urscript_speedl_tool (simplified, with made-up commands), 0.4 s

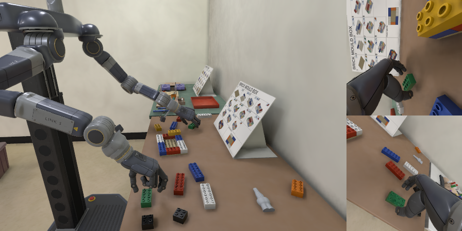R -93 414 527, 0 100 0, 100 0 8, 58, tips 15 10 124, 24 84 126, 7 83 125, -10 40 66, -21 39 59. L 95 437 1122, 33 76 55, -86 0 52, 58, tips 15 -11 125, 24 -86 125, 7 -82 125, -10 -40 60, -22 -39 55. Base. Camera 465, -1 32 95, 100 3 0

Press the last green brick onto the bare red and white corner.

right: speedl(in_tool([0.000, 0.000, 0.000, 0.00, 0.00, 0.00]), a=5)
right: rq_move(99)
right: set_thumb([0.000, 0.000, 0.000])
right: set_index([0.000, 0.000, 0.000])
right: set_middle([0.000, 0.000, 0.000])
right: set_ring([0.000, 0.000, 0.000])
right: set_little([0.000, 0.000, 0.000])
left: speedl(in_tool([-0.033, 0.001, -0.039, 0.00, 0.00, 0.00]), a=5)
left: rq_move(100)
left: set_thumb([0.000, 0.000, 0.000])
left: set_index([0.000, 0.010, 0.001])
left: set_middle([0.000, 0.000, 0.000])
left: set_ring([0.000, 0.000, 0.003])
left: set_little([0.002, 0.000, 0.004])
set_base([0.000, 0.000, 0.000])
